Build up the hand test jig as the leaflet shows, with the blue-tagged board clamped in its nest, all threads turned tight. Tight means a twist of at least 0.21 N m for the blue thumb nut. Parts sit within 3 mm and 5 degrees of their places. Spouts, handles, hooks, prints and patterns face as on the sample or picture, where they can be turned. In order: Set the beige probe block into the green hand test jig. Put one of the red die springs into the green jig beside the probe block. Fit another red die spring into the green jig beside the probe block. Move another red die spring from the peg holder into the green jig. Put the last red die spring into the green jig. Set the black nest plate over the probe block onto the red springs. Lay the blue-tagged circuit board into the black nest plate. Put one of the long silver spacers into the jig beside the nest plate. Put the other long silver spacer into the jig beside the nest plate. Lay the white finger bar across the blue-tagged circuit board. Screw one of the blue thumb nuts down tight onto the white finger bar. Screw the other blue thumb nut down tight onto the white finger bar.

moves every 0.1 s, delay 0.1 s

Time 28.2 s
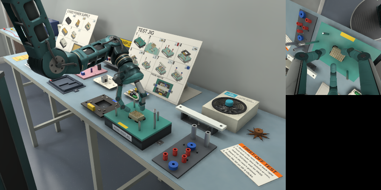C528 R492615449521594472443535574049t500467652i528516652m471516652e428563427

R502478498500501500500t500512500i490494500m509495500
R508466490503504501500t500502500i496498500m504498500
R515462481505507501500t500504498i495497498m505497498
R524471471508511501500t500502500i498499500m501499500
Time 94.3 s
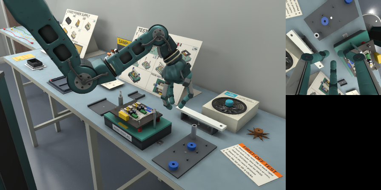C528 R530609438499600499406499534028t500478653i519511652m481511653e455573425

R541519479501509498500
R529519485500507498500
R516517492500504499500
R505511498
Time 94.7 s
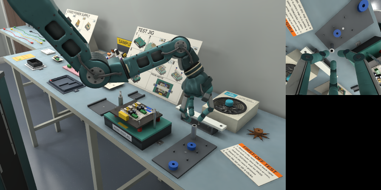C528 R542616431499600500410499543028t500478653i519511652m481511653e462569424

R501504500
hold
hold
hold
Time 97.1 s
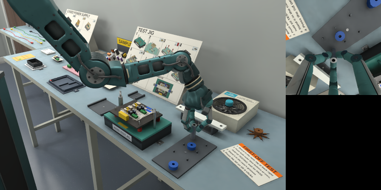C528 R543625431500600500410500543013t500486652i513508652m488507652e462569424

R473461501t500517491i479488486m521488486
R463459501t500519489i477487484m523486484
R460458501
R459460501i477486484
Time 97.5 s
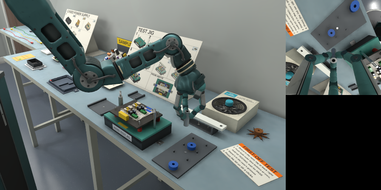C528 R534610431500600500410500543011t500487652i513507651m488507651e456572423

R459461501
R458465501
R459471501
R470489501
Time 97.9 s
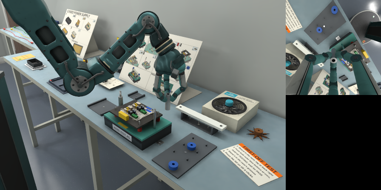C528 R515593432501600500410501543011t500487652i513507651m488507651e448576423

R483505501
R493510500
hold
hold
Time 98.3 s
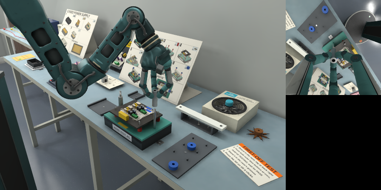C528 R508593432500600500410500543011t500487652i513507651m488507651e444577423

hold
hold
hold
hold
R500502502500500499500
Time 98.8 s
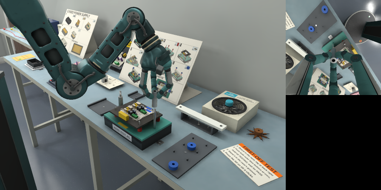C528 R508594432500600500410500543011t500487652i513507651m488507651e444577423

R501504503499500499500
R500509502499500499500
R500513500
R499518500
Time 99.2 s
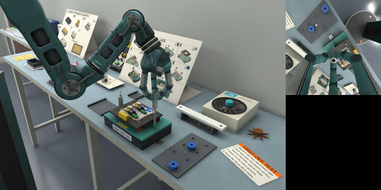C528 R508596433501600499410501543011t500487652i513507651m488507651e443578423

R500519500
R500521500
R500521500
R500522500
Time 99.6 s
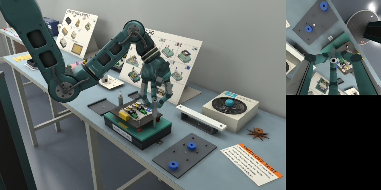C528 R508604433501600499410501543011t500487652i513507651m488507651e438579421

R500521500
R500521500
R500520500
R500516500
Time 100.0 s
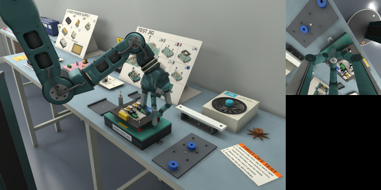C528 R508613433501600499410501543011t500487652i513507651m488507651e435580420

R500511500t500520489i477485484m523486484
hold
R500502500
Ri477485484m523486484
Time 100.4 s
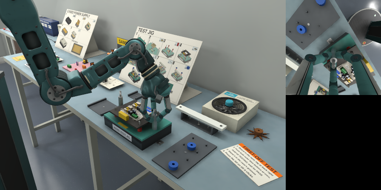C528 R508617433501600499410501543011t500487652i513507651m488507651e433580419

Ri477485484m523486484
Rt500519489i477485484m523486484
Ri478485484m522486484
Ri478485484
Ri478485484m522486484
R500500500t500515492i483489489m517489489
Rt500505498i494496497m506496497
R500499500t500499500i501500500m499500500
Rt500499500
R500498500t500499500i501501500m499501500
R500490500t500498499i501501499m498501499
R501480501t500494500i505503500m495503500
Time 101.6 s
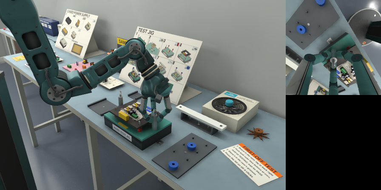C528 R508616433501600499410501543016t500484652i515509652m486508652e433580419

R503466502t500487500i510506501m490506501
R508458504500499500500t500484501i514508501m486508501
R521462510500498500500t500485500i513508500m486508500
R534476517500497501500i508505500
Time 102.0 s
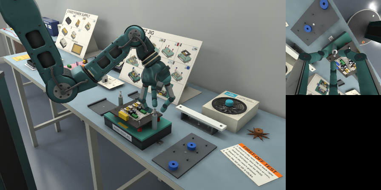C528 R509604433501600499410502543038t500472652i524514652m477513652e439579421

R542496521500496501500m495503500
R545512523500496501500
R544521523501496500500
R544524523501496499500
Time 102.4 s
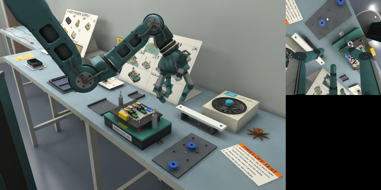C528 R525601441500600499408500538057t500463652i531518652m468518652e454573427

R543525522501496499500
R543526522501496499500
R542527522501496499500
R538527520501496499500
